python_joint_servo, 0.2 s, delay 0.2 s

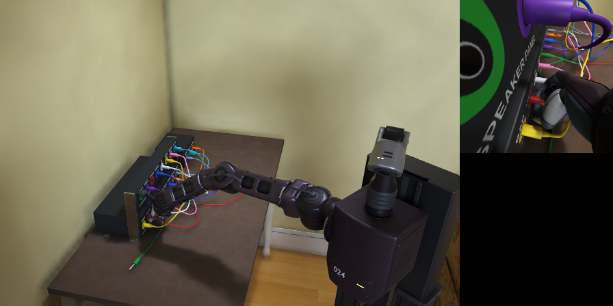R joints 68 85 -121 45 79 -41 151, 208 -794 33, 42 -42 -81, -87 -45 -21, 1, tips 9 30 89, 15 49 92, 6 38 53, -9 36 47, -19 35 42. Torso joints 631. Base. Camera 868 395 1054, -58 -66 -48, -75 66 1
arm.servo_j([1.188, 1.484, -2.117, 0.785, 1.381, -0.715, 2.636])
arm.gripper.move(0.001)
arm.move_thumb(0.009, 0.030, 0.089)
arm.move_index(0.015, 0.049, 0.092)
arm.move_middle(0.006, 0.038, 0.053)
arm.move_ring(-0.009, 0.036, 0.047)
arm.move_little(-0.019, 0.035, 0.042)
torso.move(0.631)
base.move(0.000, 0.000, 0.000)

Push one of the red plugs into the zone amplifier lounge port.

arm.servo_j([1.158, 1.463, -2.115, 0.735, 1.446, -0.666, 2.563])
arm.gripper.move(0.000)
arm.move_thumb(0.019, 0.055, 0.071)
arm.move_index(0.021, 0.024, 0.071)
arm.move_little(-0.018, 0.034, 0.043)
